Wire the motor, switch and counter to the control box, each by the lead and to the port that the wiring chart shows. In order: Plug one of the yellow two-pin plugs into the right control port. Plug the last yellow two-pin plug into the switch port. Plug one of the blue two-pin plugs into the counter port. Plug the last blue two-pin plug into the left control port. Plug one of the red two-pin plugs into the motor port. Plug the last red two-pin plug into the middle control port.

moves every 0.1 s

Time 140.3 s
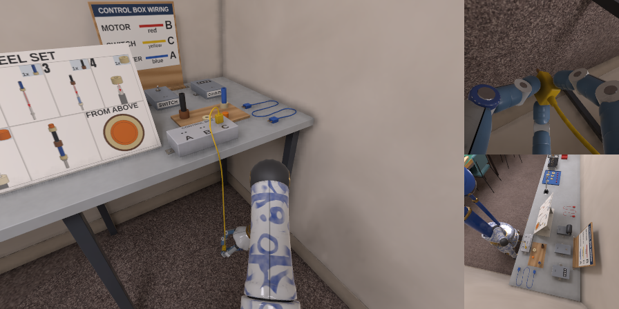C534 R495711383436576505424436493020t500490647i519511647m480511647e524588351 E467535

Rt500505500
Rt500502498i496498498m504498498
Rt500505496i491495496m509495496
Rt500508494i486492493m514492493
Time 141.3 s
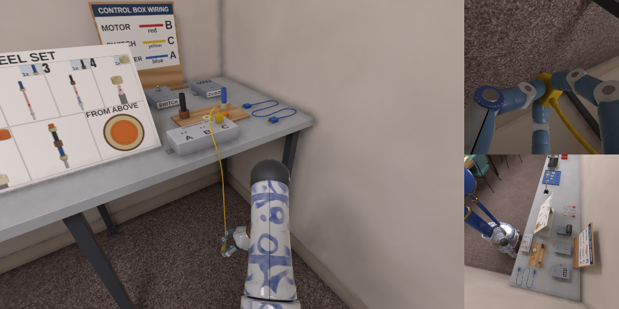C534 R495711383436576505424436493013t500495645i517509645m482509645e524588351 E467535

hold
R502497498499502499500
R504494496498504498500
R508488494497506497500
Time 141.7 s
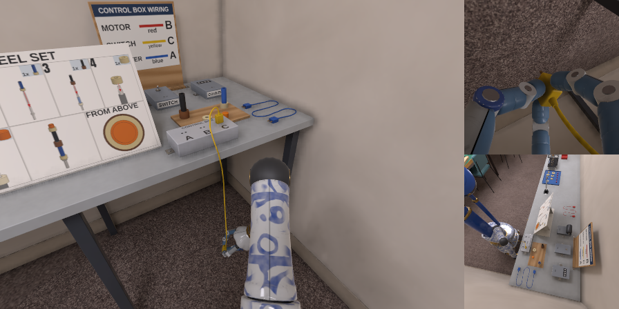C534 R496710382437578506422437497013t500495645i517509645m482509645e523586350 E467535

R512483491496509497500
R516479489495512496500
R517476487494514495500
R516472486494515494500
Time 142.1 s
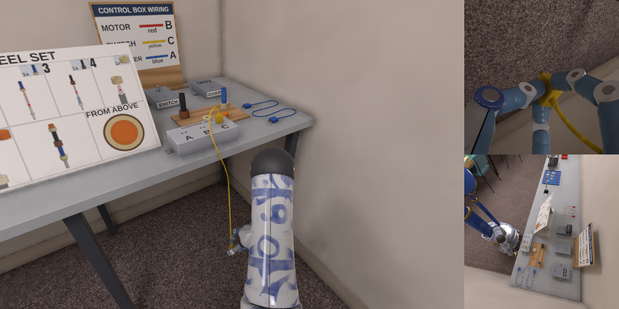C534 R503700377445582511419443516013t500495645i517509645m482509645e523575344 E467535

R514469486494515495500e488466476
R510463487494516495500
R504456487495516496500
R500449487495516496500
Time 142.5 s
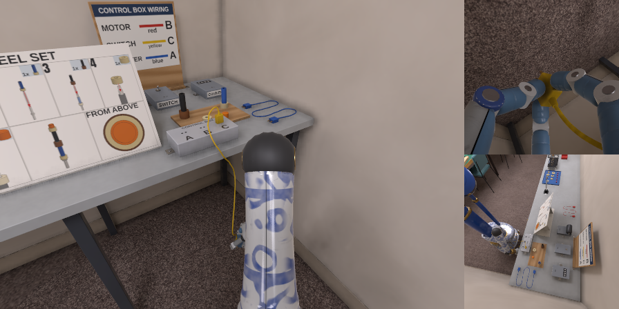C534 R507684371454587517422451539013t500495645i517509645m482509645e518559331 E467535

R497446487495515496500
R496444488496515496500t500505497i487495494m513495494
R496443488497516497500
R496443488497517497500
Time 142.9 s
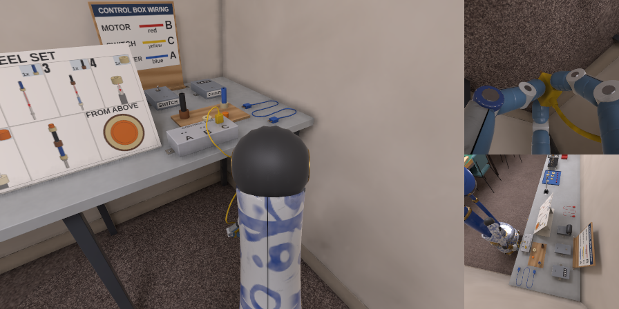C534 R506660366464590523431458559013t500495645i517509645m482509645e513543305 E467535

R496443488497517497500
R494444488497516498500
R492445489497516498500
R489445490498517498500
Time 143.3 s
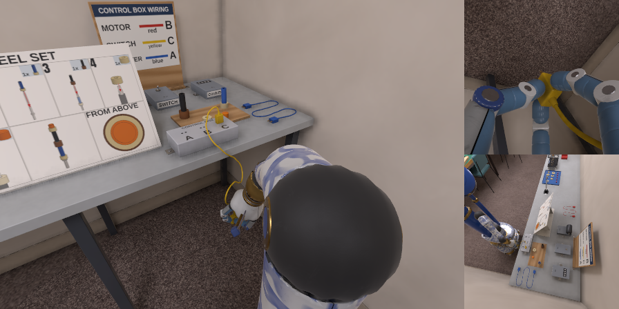C534 R504640362472592527444461573013t500495645i517509645m482509645e519537277 E467535

R486445491499517497500
R484445492499517498500t500505498
R481445493500517498500
R480445493500517498500
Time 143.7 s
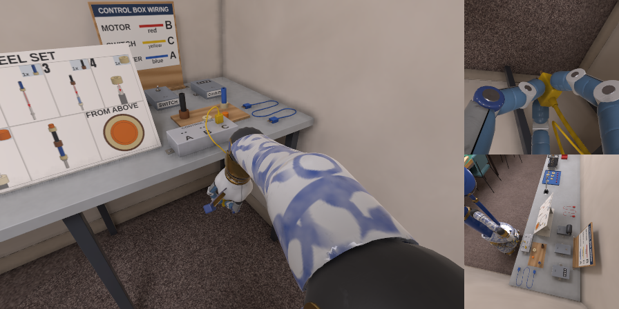C534 R497614358485593534465463586013t500495645i517509645m482509645e524538261 E467535

R480445492501517499500
R480446492501517499500
R480446493502517499500
R480446493502517500500i486495494
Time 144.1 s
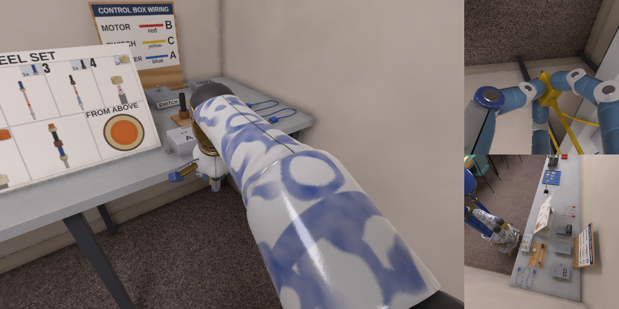C534 R489591355495592539488461591013t500495645i517509645m482509645e523539255 E467535

R481447493503517500500
R482452494503515500500
R485459495503512500500
R489471496502509500500
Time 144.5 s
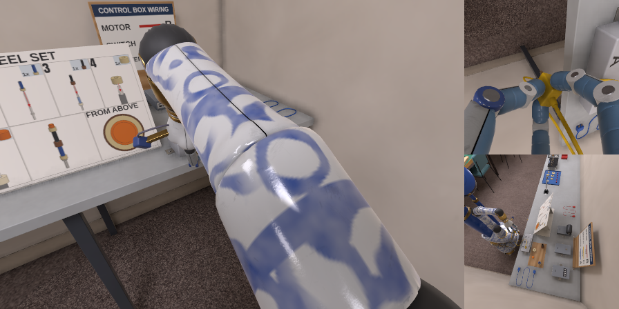C534 R483572353504590543506456590013t500495645i517509646m482509645e520538257 E467535

R493483498501506500500
R497492499
R499497500
hold
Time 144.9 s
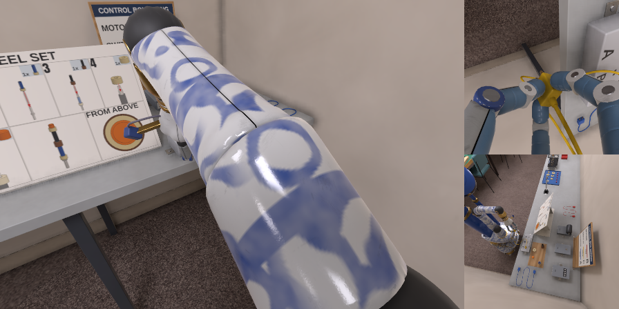C534 R482569352505590544509456589013t500495645i517509646m482509645e519538259 E467535

hold
hold
hold
hold
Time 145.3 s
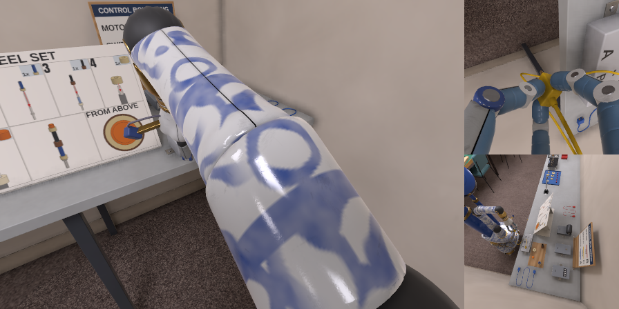C534 R481569352505590544509456589013t500495645i517509646m482509645e519538259 E467535

R500499500
R500498500
R500495500e499495499
R500491500e499490499
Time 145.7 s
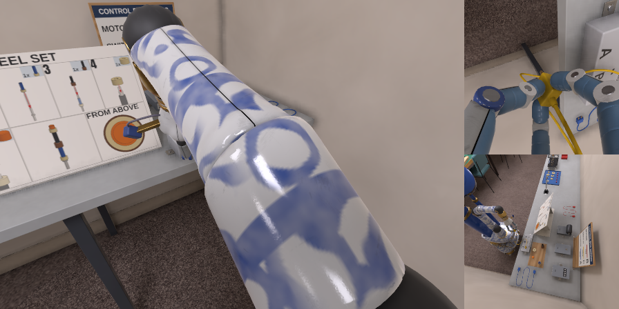C534 R481568352505590544509456589013t500495645i517509646m482509645e519538259 E467535

R500488500e500487499
R500486500e500485500
R501482500t500504498i486495493m514496494e500482500
R501479500e500480500
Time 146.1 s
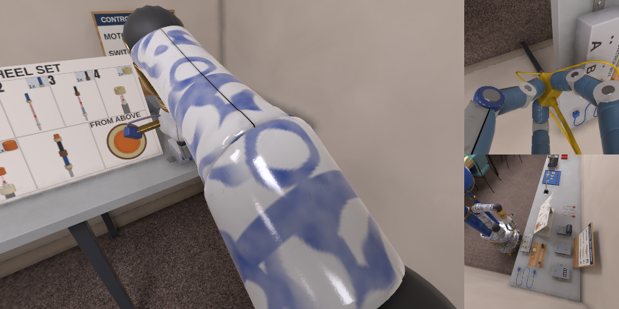C534 R482568352505590544509456589013t500495645i517509646m482509645e518539259 E467535

R500476500e500479501
R500474500e499479502
R500477500e500479501
R500479500e500479501
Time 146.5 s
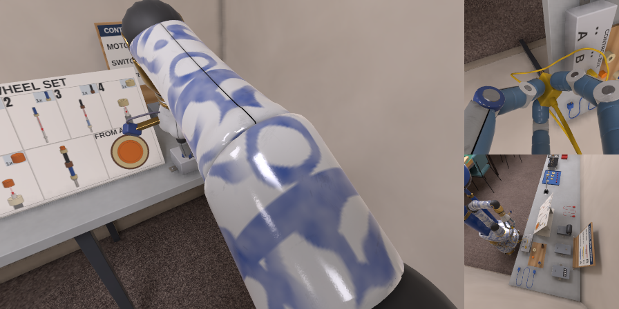C534 R481567352505590544509456589013t500495645i517509645m482509645e518539259 E467535

R500479500e500479500
R500479500e500479500
R500479500e500479500
R500479500e500479500
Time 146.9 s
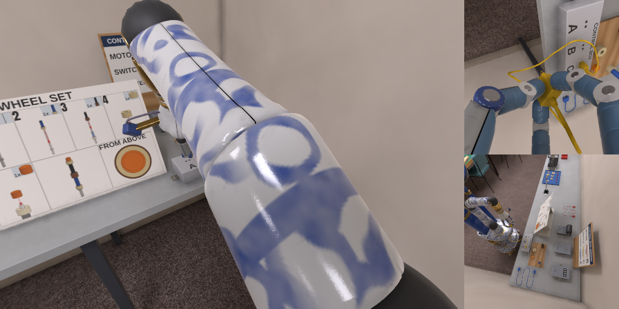C534 R481567352505590544509456589013t500495645i517509645m482509645e518539259 E467535

R500478500e500479500
R500479500e500479500
R500479500e500479500
R500479500e500479500
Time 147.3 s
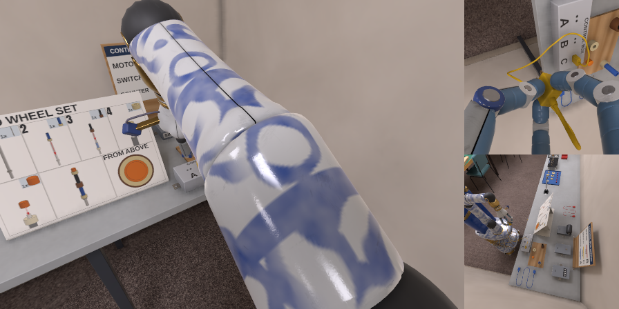C534 R481567352505590544509456589013t500495645i517509645m482509645e518539259 E467535

R500480500e500479500
R500479501e500479500
R500478500e500479500
R500479500e500479500
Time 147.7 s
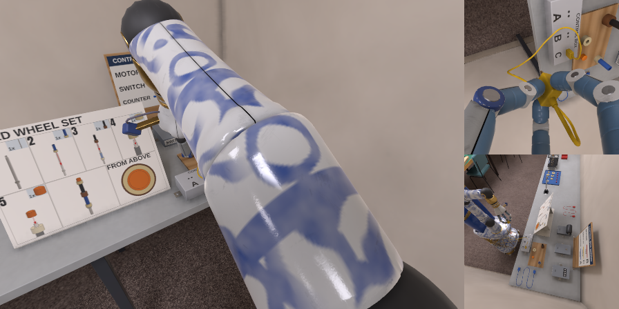C534 R481567352505590544509456589013t500495645i517509645m482509645e518539260 E467535

R500480500e500479499
R500478500e500479500
R500478500e500479500
R501479500e500479500
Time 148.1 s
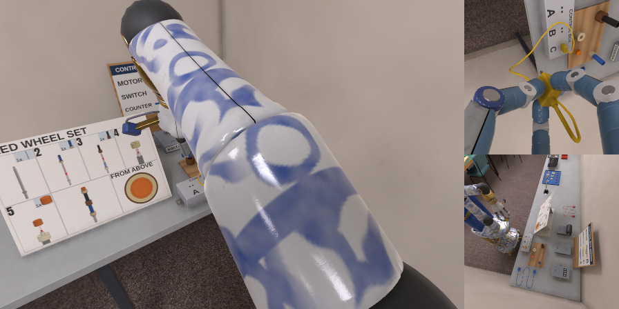C534 R481567352505590544509456589013t500495645i517509645m482509645e518539259 E467535

R501480500i485495493e500479500
R500478500e500479500
R500479500e500479500
R500480500e500479500
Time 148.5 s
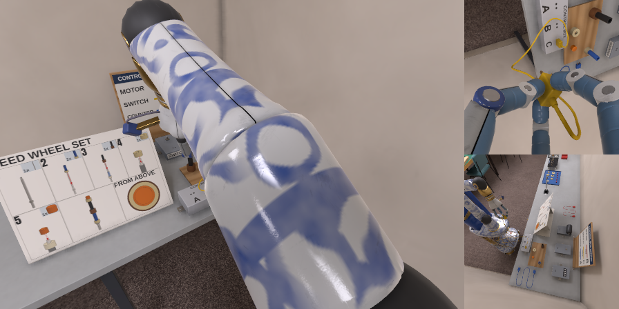C534 R482567352505590544509456589013t500495645i517509645m482509645e518539259 E467535

R500479500e500479500
R500478500e500479500
R500479500e500479500
R500480500e500479500
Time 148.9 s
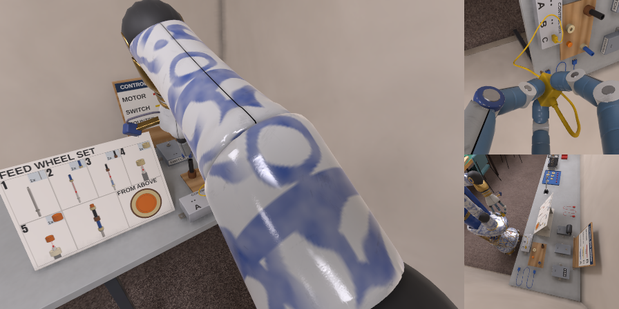C534 R482567352505590544509456589013t500495645i517509645m482509645e518539259 E467535

R500479500e500479500
R500478500e500479500
R500479500e500479500
R500479500e500479500
